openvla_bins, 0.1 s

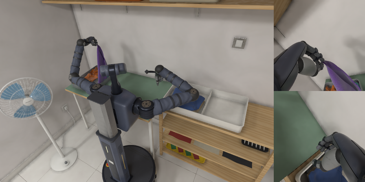R 183 -74 1530, 9 79 60, 6 -61 79, 32, tips 15 24 124, 21 70 125, 4 70 125, -12 71 121, -28 72 109. L -409 -464 1725, 28 30 91, -13 95 -27, 0, tips 15 -42 122, 23 -56 125, 6 -50 123, -10 -43 56, -22 -42 51. Base. Camera 1880, -9 -79 -60

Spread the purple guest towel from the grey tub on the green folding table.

128 128 128 128 128 128 85 128 128 128 128 128 128 128 128 128 128 128 128 128 128 128 134 129 125 130 130 130 0 128 128 128 128 128 128 128 128 128 128 128 128 128 128 128 128 128 128
